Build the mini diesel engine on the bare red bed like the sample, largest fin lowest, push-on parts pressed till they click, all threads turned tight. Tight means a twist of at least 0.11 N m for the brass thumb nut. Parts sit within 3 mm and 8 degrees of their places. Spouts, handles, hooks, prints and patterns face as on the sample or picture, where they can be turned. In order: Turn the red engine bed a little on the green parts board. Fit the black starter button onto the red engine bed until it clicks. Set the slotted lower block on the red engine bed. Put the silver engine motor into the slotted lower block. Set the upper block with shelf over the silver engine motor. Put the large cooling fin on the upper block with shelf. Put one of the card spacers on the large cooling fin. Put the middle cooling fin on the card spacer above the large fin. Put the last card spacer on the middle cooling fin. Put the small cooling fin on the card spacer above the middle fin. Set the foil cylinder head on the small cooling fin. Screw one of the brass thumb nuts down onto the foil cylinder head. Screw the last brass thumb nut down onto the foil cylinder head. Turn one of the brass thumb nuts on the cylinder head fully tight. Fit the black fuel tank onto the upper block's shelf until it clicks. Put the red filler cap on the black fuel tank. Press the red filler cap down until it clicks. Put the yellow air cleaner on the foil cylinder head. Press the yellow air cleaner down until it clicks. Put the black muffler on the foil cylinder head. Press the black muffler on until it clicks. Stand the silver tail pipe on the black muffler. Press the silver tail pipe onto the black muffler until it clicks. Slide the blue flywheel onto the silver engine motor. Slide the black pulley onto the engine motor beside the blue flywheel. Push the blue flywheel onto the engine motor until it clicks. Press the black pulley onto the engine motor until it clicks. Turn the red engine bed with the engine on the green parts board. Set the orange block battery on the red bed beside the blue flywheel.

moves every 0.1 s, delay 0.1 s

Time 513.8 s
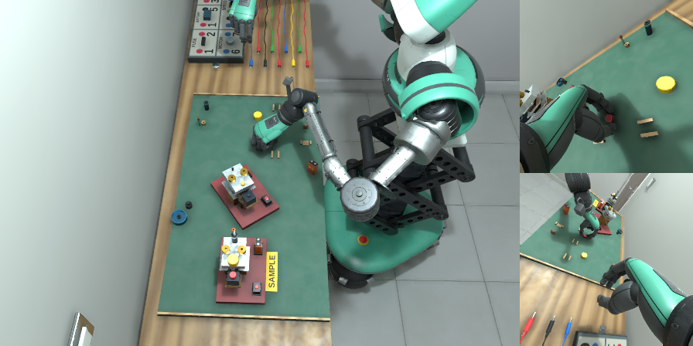C556 R487741550498600500475499403019t515530624i524564625m506564625r490540566l478539559e562714610 L501785472501600500597499523017t515473625i524441625m506441625r490460566l479461559e558746399

Lt500493500i500504500m500505500
Lt500492499i500504500m500505500
Lt500491499i500504500m500505500
Lt500495499m500500499
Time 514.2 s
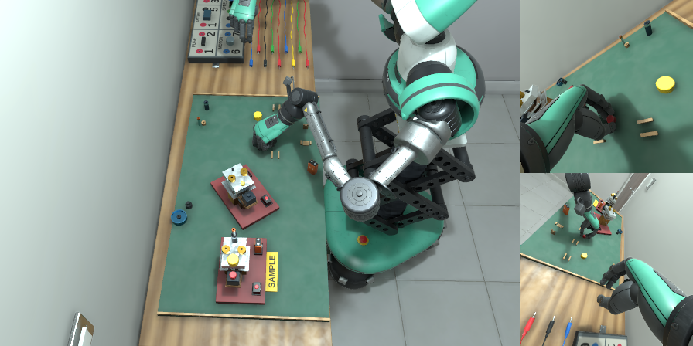C556 R487741550498600500475499403019t515530624i524564625m506564625r490540566l478539559e562714610 L501785472501600500597499523011t515471626i524445625m506446626r490460566l479461559e558746399

Lt500490497i499501499m500502498
Lt501486496i499503498m500504497r500499498l500500498
Lt501483495i498504498m500506497r500500497l501500497
Lt501485496i498506498
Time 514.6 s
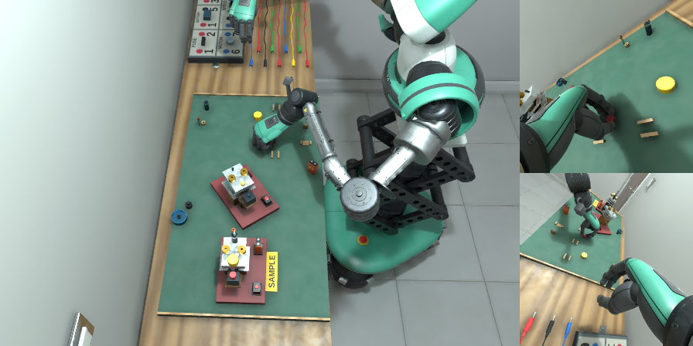C556 R487741550498600500475499403019t515530624i524564625m506564625r490540566l478539559e562714610 L501785472501600500597499523009t515469625i524444625m506446625r490459564l479460558e558746399

Lr500500497l501499498
Lr500500497l500500498
Ll500500498
Lr500500497l500500498
L499500499
